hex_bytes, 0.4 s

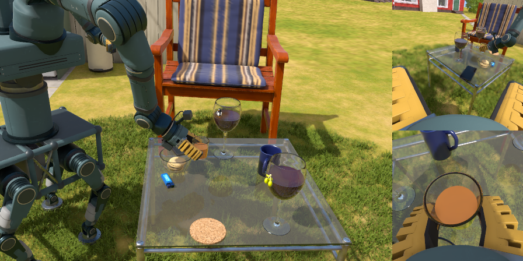R 27 576 1006, 81 58 -2, -2 0 -100, 48. L -311 390 1588, 76 7 -65, -65 6 -76, 87. Camera 1140, 2 45 89, 100 -4 0

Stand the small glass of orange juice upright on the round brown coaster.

7D6C8294D66A80392590C800800800800800800009
